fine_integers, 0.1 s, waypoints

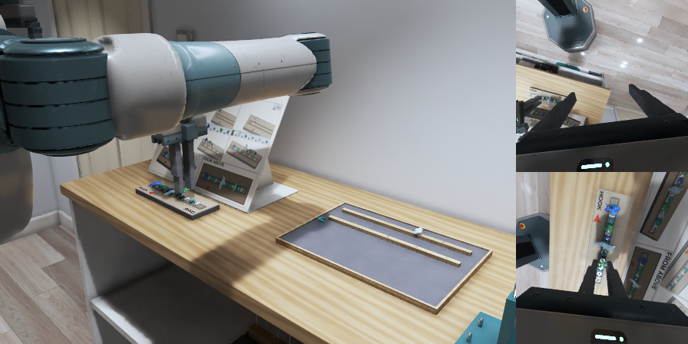R 588 -81 54, 0 -1 -100, 93 -37 0, 21. L 503 287 302, 0 0 -100, 0 100 0, 128. Base. Camera -302 -592 456, 88 32 -34, 34 -94 -1
58805,-8073,5385,25992,17574,-119,2129,50273,28707,30227,-1,-31395,-1,12800,0,0,0

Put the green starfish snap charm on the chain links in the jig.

58825,-7873,4940,26233,17283,-18,0,50272,28646,30235,0,-31406,-12,12800,-21,51,3
